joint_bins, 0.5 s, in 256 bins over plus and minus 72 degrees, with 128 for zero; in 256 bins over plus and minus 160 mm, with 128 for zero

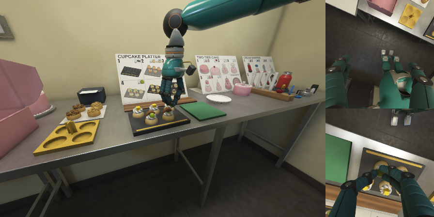R joints 87 81 -82 106 95 -75 -49, 452 -330 90, 0 0 -100, -4 100 0, 5, tips 0 -13 145, 12 7 146, -12 11 147. L joints 118 73 -60 101 -58 115 -25, 383 216 412, -1 0 -100, 0 -100 0, 126, tips 0 75 145, 12 -74 147, -12 -74 147. Torso joints 469. Base. Head -39 24. Camera 179 -58 233, 71 -58 -41, -63 -77 0

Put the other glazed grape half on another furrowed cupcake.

128 126 128 128 127 128 127 0 128 128 128 128 128 128 128 128 128 128 128 128 128 128 128 128 255 128 128 128 128 128 128 128 128 128 128 128 128 128 128 128
